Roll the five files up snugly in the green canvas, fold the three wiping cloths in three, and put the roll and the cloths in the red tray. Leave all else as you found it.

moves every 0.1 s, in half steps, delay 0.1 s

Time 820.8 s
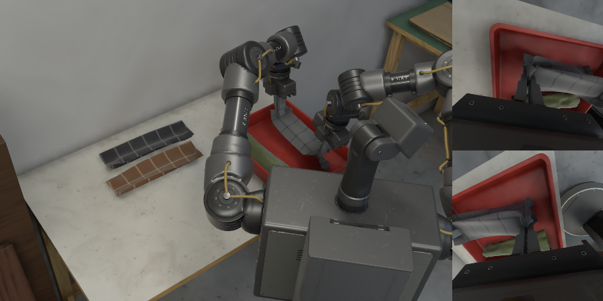C544 R579779544490598517552520417004e641687515 L553784590510598484553481418006e519703542

R478508489498508500500 L500508500500506500500
R480506489500508500500 L500508500500506500500
R483506492500508500500
R489504493 L500504502502504500500
R495502497
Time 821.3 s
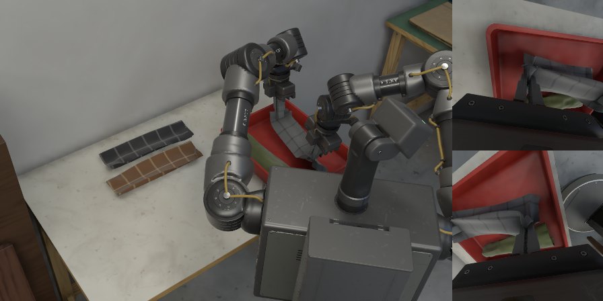C544 R573781541491598517546519413004e635688516 L553786590510598483549481415006e520705543

hold
hold
hold
R500504498 L498502500
R500508498 L498506500
R500514498 L498510500500498500500
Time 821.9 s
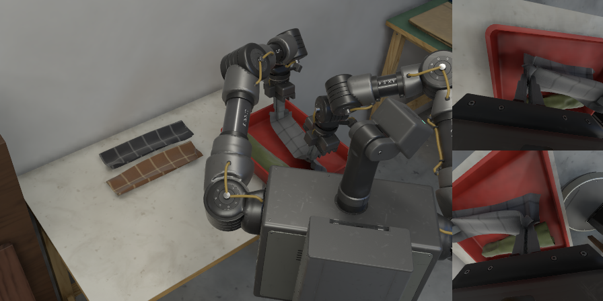C544 R573782541491598517545519413004e634689516 L552786590509598484548481414006e519705543

R502520498 L498512500
R504524499500498500500e499510506 L498516500
R504524499e499510506 L497518497500498500500
R504524499500496500500e501512506 L497518497
R504524499 L497516497500498500500
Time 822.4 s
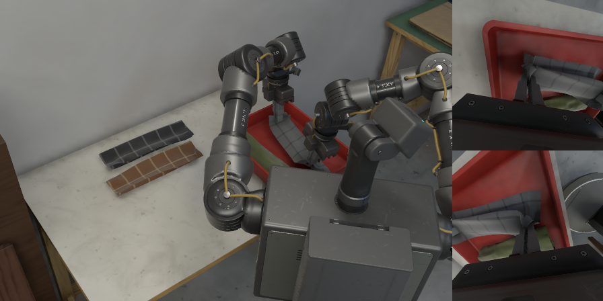C544 R573787541491598517546520413004e634691518 L552790590509598483549481415006e518707544

R508522502500496500500 L496518499500496500500
R510522502500494500500 L494518499
R512522503500492500500 L495516497502494500500
R513520505500492500500 L495514497502494500500
R515516505498492500500 L495514497500494500500
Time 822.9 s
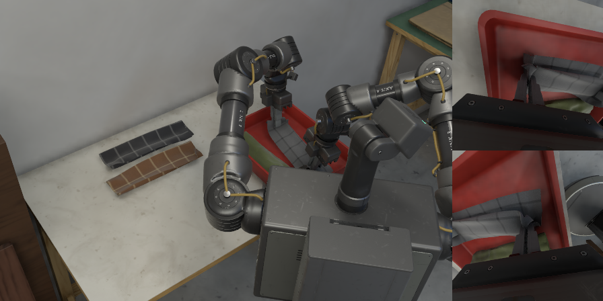C544 R575793541490598517550520415004e635695520 L551794589510598484552481417006e515709545

R515512505498492500500 L496512499500494500500
R513510505500494500500 L496508499
R509506504 L496504499
R504504501500498500500 L498502498500498500500
L498502500
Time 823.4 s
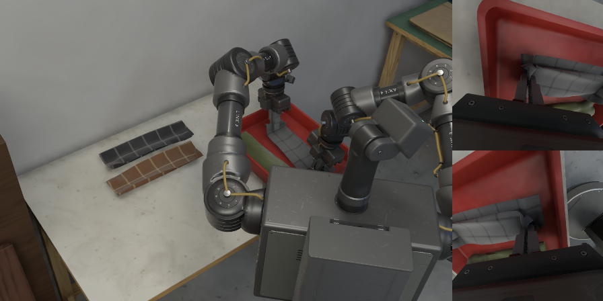C544 R578796543489598516554520418004e638697521 L550797589511598484555481419006e512711545

hold
hold
hold
R502498500
R506500501500498498500
R507502504 L502500502
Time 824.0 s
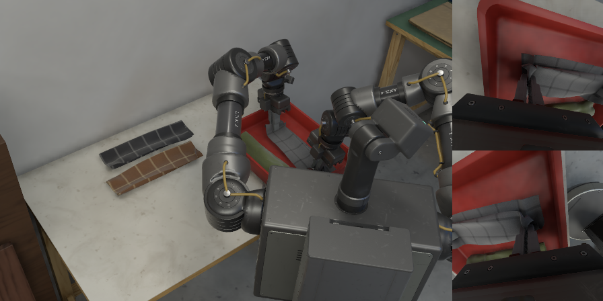C544 R578796543489598516555520419004e639698521 L550797589511598484556481419006e512711545

R509502504500496500500 L502500502500498500500
R509502506 L502500502502496500500
R511502507498496500500
R509502506 L500500502500498500500
R509500506500496500500 L500500502500498500500
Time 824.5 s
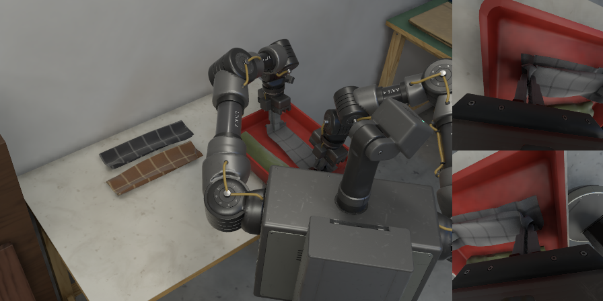C544 R580797545489598516557519420004e641698521 L550797589511598485557481420006e512711545

hold
L500500500
hold
R500500498
L500500500
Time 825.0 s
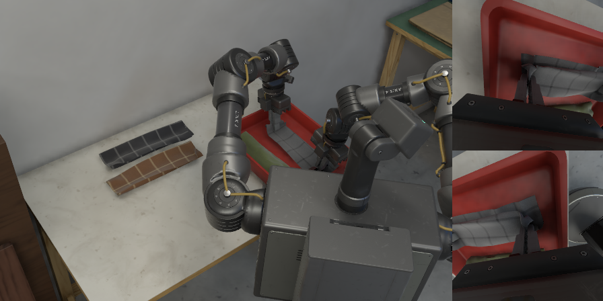C544 R581797546489598516559520421004e642698521 L550797589511598485558481421006e512711545

R503500497500500500514 L500500502500500500514
R505498495500500500512 L497498505500500500510
R506498493497500497526 L494498507502500502520
R506496491493500494500 L494496509507500506500
R504496491491500494500 L494496507509500506500
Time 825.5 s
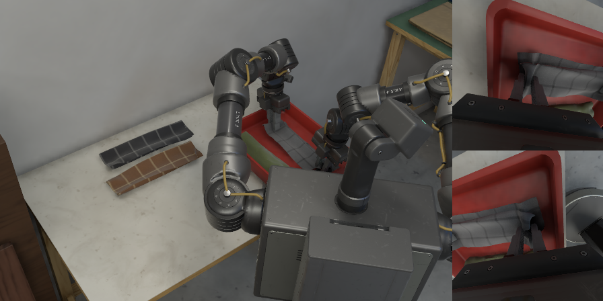C544 R582797544490598514559518421024e642698521 L549797590510598485558482421020e512711545

R503496497 L497496503
R500492500 L498492500503500503500
R500484500497500497500 L500484500503500503500
R500472500495500497505 L502472498505500503505
R498462500493500494500e487470487 L500460498505500503500
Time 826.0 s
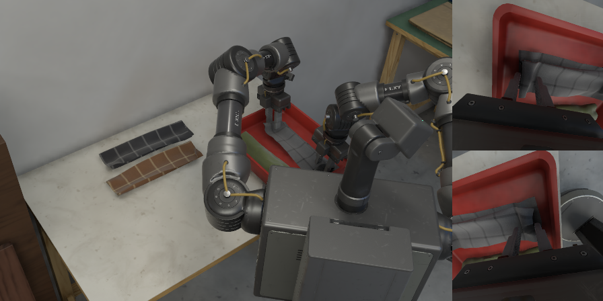C544 R583795544492599511559513420030e641697520 L549795591507599490559487420030e512709545

R498454500495500497508e487466483 L498452498505500503503
R497450497498500498500 L497448497
R497452495500500500503 L495452495500500500503
R495458493 L493454494
R494466492 L491462496
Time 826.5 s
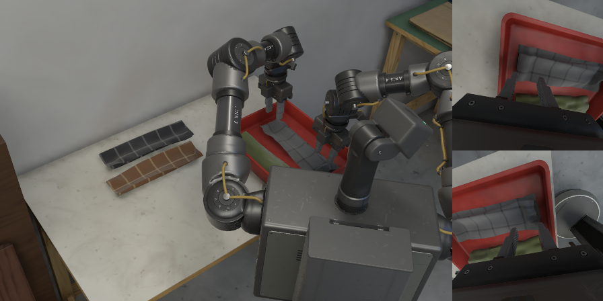C544 R582783543495600507559509420041e639689516 L548783590506600493559491420041e511701542

R494474492 L493472496
R495482495 L495482497
hold
R500500500500500500504 L500498500500500502504
hold
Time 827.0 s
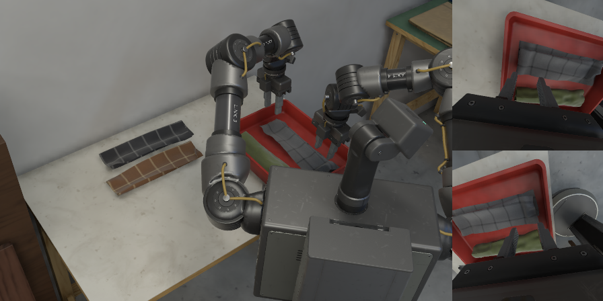C544 R581778542495600507559509420041e639685514 L547778589506600493559491420041e510697540

hold
L498500500500500500497
R500498500500500500497
hold
R500500500
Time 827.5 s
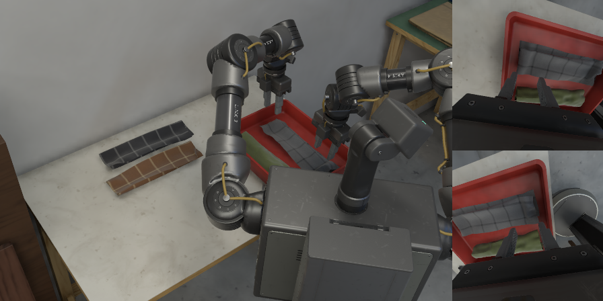C544 R581778542495600507559509420044e639685514 L546778590505600493559491420042e511697540

hold
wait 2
B500500505
B500500515
B500500528
L496500499 B500500539
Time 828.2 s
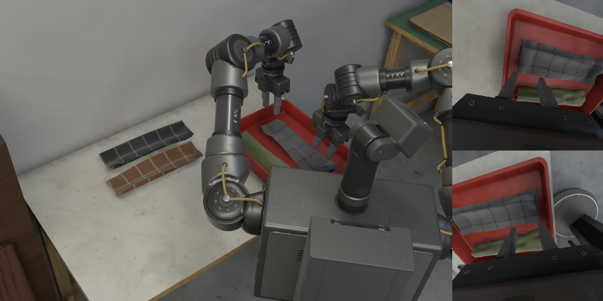C544 R579778542494600507561509421042e637685515 L544778589505600493560491421042e509697539

R496500499 B500500549
B500500557
R498498500 L498498500 B500500565
B500500571
B500500577
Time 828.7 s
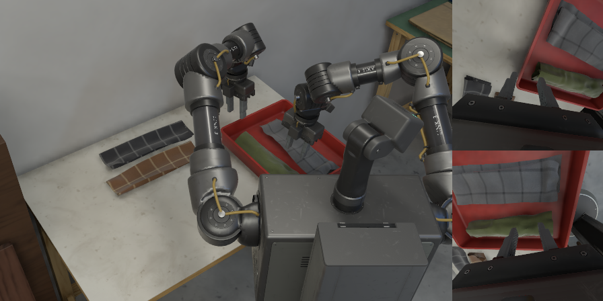C544 R558778542493600506574509434042e620685526 L514778581506600494574491433042e489697526

R498500498 L498500498 B500500579
L500500498500498500500 B500500581
B500500580
B500500579
B500500576
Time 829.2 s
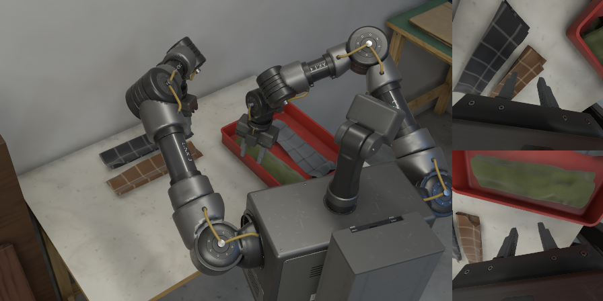C544 R525778533492600504590509458042e589685536 L472778558508600496590491458042e464697498

B500500572
B500500563
B500500555
B500500546
B500500537
